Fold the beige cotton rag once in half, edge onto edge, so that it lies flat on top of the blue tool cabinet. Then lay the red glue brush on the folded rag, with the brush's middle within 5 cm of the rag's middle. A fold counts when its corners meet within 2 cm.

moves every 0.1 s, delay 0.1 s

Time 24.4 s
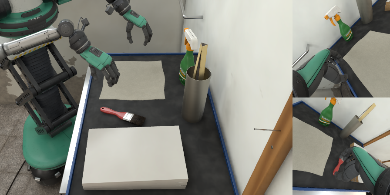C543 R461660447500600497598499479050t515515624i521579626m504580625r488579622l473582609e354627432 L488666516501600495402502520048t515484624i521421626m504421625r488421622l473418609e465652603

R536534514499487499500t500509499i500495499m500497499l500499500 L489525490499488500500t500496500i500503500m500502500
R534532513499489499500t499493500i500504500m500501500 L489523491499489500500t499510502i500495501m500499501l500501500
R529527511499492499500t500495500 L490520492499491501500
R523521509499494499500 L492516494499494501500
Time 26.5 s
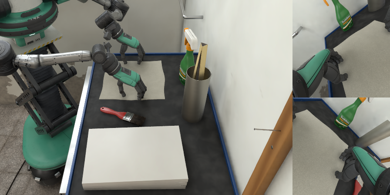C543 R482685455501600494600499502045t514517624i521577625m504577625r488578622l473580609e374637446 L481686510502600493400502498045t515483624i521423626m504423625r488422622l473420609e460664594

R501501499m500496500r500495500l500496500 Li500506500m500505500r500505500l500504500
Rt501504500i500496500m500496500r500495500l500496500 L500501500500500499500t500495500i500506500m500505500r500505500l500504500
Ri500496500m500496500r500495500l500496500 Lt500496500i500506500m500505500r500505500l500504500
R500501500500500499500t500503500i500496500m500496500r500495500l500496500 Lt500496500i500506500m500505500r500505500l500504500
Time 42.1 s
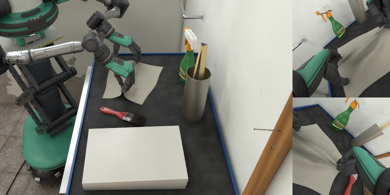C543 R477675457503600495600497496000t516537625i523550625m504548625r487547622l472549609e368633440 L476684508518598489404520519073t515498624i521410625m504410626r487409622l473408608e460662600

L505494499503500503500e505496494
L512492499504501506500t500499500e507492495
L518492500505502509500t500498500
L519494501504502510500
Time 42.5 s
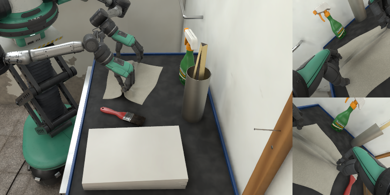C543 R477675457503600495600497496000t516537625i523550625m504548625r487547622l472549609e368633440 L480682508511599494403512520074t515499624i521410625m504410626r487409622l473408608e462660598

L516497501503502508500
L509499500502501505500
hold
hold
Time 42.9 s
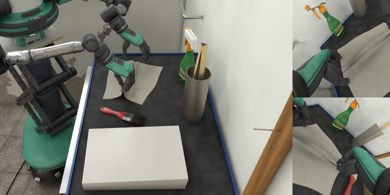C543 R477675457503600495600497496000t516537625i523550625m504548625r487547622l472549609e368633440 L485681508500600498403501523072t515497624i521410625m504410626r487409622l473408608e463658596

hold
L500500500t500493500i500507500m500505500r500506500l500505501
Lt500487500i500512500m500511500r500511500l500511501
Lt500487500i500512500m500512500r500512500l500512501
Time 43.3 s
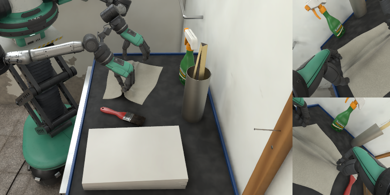C543 R477675457503600495600497496000t516537625i523550625m504548625r487547622l472549609e368633440 L485681508501600498403501522066t515494624i521414625m504412626r487412622l473411609e463659596

Lt500495500i500502500m500501499r500506500l500505500
Lt501482498i500509499m500504499r500504500l500503500
Lt500498500i500502500m500504500
Lt500490499i500507500m500505500
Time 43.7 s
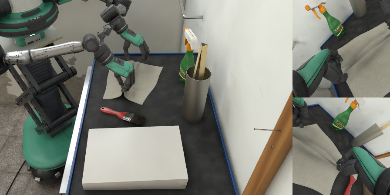C543 R477675457503600495600497496000t516537625i523550625m504548625r487547622l472549609e368633440 L485681508501600498403501522041t516478624i521424625m504420625r487422622l473420609e463659596

Lt499506501i500498501
L500501500
L500502499
L499504499
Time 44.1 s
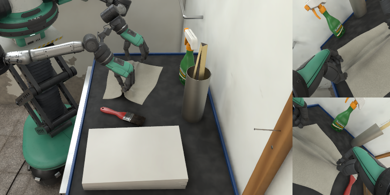C543 R477675457503600495600497496000t516537625i523550625m504548625r487547622l472549609e368633440 L485681508501600498403501522042t515481624i521424626m504424625r487423622l473421609e463659596

L499505498500501500500
L499505499
L499505499
L500505500500500501500
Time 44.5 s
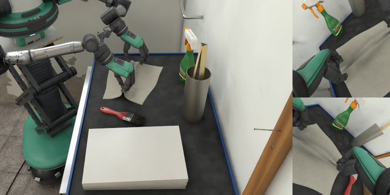C543 R477675457503600495600497496000t516537625i523550625m504548625r487547622l472549609e368633440 L485683507501600498403501523043t515482624i521424626m504424625r487423622l473421609e463659596

L500506500
L500506500
L500505500
L500503500
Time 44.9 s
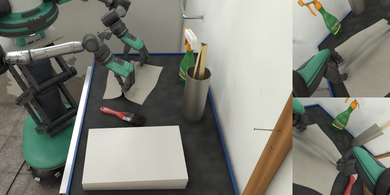C543 R477675457503600495600497496000t516537625i523550625m504548625r487547622l472549609e368633440 L485686507500600498403500523043t515482624i521424626m504424625r487423622l473421609e463660597

hold
hold
L501502500498500499500t500495500i500506500m500504501r500505500l500504500
L502501500497500499500
L503502501498500499500i500506500m500505500r500505500l500504500
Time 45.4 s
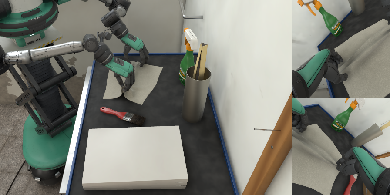C543 R477675457503600495600497496000t516537625i523550625m504548625r487547622l472549609e368633440 L485686507500600497403501523043t514483624i521425626m504425625r487424622l473422609e462660597

L503502500499500499500t500495500i500507500m500506500r500505500l500504500
L503502500i500506500m500505500r500505500l500504500
L504502499t500495500i500507500m500505500r500505500l500505500
L504502499500500499500t500495500i500507500m500505500r500505500l500505500
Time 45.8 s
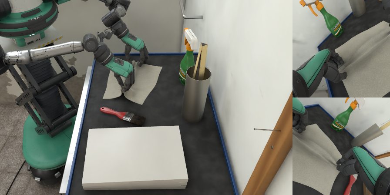C543 R477675457503600495600497496000t516537625i523550625m504548625r487547622l472549609e368633440 L486686507501600495403502523030t515478625i521434626m504431625r487431622l472427609e462660599

L504502500t500495500i500507500m500505500r500505500l500505500
L504502500500500499500t501495500i500507500m500505500r500505500l500505500
L504502500499500498500t500494500i500507500m500505500r500505500l500505500
L503502499t500494500i500507499m500505500r500505500l500506500
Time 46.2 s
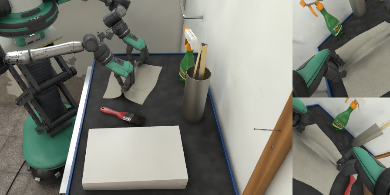C543 R477675457503600495600497496000t516537625i523550625m504548625r487547622l472549609e368633440 L487686506502600494403503523018t515473625i521442626m504438625r487437622l472433609e462660598

L503502500t500495500i500508499m500505500r500505500l500506500
L504502500t500494500i500507499m500505500r500505500l500506500
L504502499t500494500m500505500r500505500l500506500
L505502499t500494500m500505500r500505500l500506500
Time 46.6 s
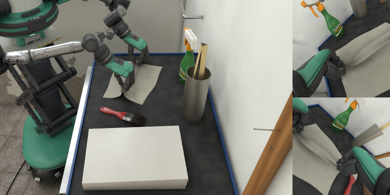C543 R477675457503600495600497496000t516537625i523550625m504548625r487547622l472549609e368633440 L489686506503600493403505524005t515467625i521450625m504444625r487443622l472441609e462659599

L507503499t500498499m500506499r500506500l501506500
L506503499m500506500r500506500l501506500
L502502500m500505500r500505500
L499497501500499499500t501490498i500502499m500500499
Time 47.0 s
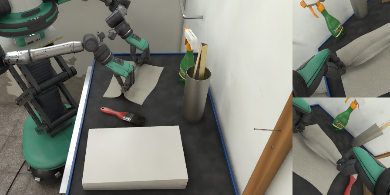C543 R477675457503600495600497496000t516537625i523550625m504548625r487547622l472549609e368633440 L491686506503600493403505524001t515467625i521452625m504450625r487450622l472448610e462659598

L497491502500497500500t501485496i500504498m500500498
L496485502500496500500t502480494i499507497m500501498l500501500
L496483502500496500500
L496483502500497500500
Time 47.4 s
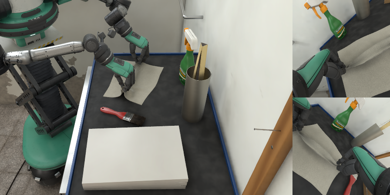C543 R477675457503600495600497496000t516537625i523550625m504548625r487547622l472549609e368633440 L490683506503600494402505520000t514465625i521452625m504451624r487453622l473451610e463659597

R500500500 L497484502501497500500
L498490501
L499497500500499500500
hold
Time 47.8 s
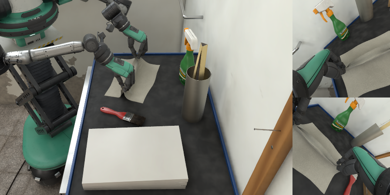C543 R477675457503600495600497496000t516537625i523550625m504548625r487547622l472549609e368633440 L489676507504600494401505516000t514465625i520452625m504451624r487453622l473451610e464659594

hold
R493493503500502500500 L495493503501502501500
R485485505501505501500 L490485505501503502500
R479479506501507502500e490494492 L485480506501504503500e504492501
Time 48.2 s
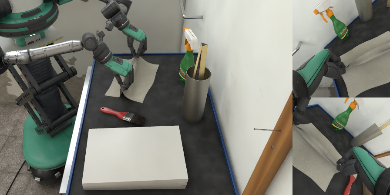C543 R475673457503600495600497494000t516537625i523550625m504548625r487547622l472549609e368632440 L487675508503600495402503517000t514465625i520452625m504451624r487453622l473451610e464658594

R476478508501507503500 L482478507502505503500e505490500
R474478510502508504500 L480477508502506503500e507484502
R473477510502509504500 L480478508503506503500e510478504
R472479511502510503500 L480480508503506504500e510475505
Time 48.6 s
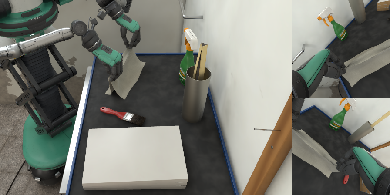C543 R464664461498600497598501482000t516537625i523550625m504548625r487547622l472549609e363629436 L479665511498600497403499525000t514465625i520452625m504451624r487453622l473451610e466654595

R472481511503509503500 L480482508503506504500e508476506
R474484510503508504500 L480484508502506503500e506479505
R477486509502508504500 L482486507502506502500e505482504
R480489508502507503500 L485489506502505502500e503484502
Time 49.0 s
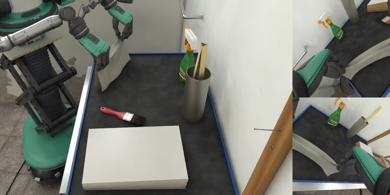C543 R452656466494600501595506469000t516537625i523550625m504548625r487547622l472549609e358625433 L470657514494600501406494533000t514465625i520452625m504451624r487453622l473451610e470643597

R483490507502506502500 L488491505502504502500e502485503
R490494504 L493495503501502502500i500508497e501491503
R497498502500501501500
R500500500
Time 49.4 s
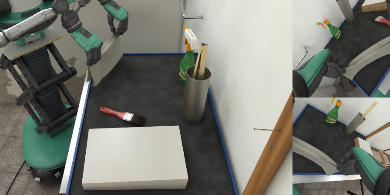C543 R446653468492600504592509463000t516537625i523550625m504548625r487547622l472549609e356623432 L466654516492600503408491537000t514465625i521452625m504451624r487453622l473451610e471638599

hold
R500500500
Lt502482494
hold
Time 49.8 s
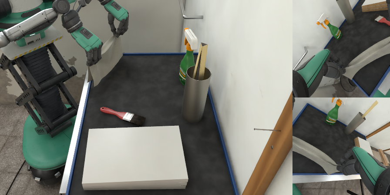C543 R446653468491600503592509463000t516537625i523550625m504548625r487547622l472549609e356623432 L466654516491600503408491537000t515464625i521451625m504451624r487453622l473451610e471638599

R500499501
hold
hold
hold
